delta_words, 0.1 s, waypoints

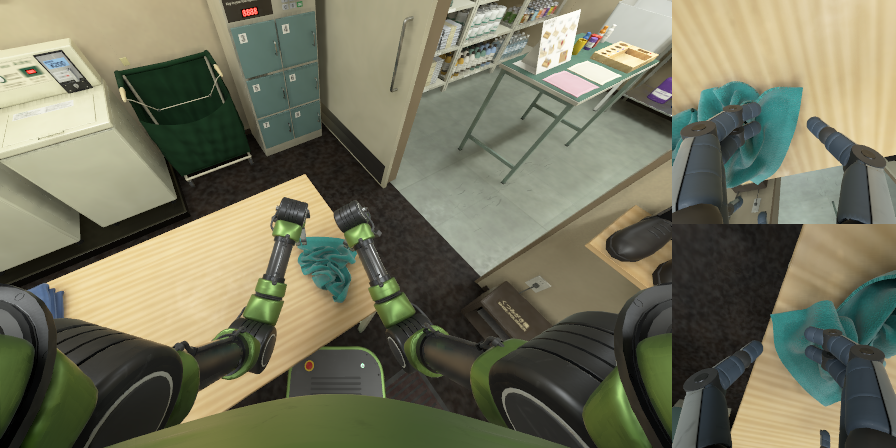R 77 779 424, -2 100 -4, -53 -4 -85, 46, tips 0 -32 145, 12 30 146, -12 31 146. L -125 780 449, 0 100 -4, -11 4 99, 50, tips 0 34 145, 12 -33 147, -12 -33 146. Base. Head 0 57. Camera 1656, 1 85 53, 100 -1 0

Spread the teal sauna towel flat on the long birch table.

R right 1 down 31 near 2 tipaway 0 open 1t500500500i500500500m500500500 L down 31 tipaway 3 ccw 1 open 1t500500500i500499500m500500501 B500500500 E501500
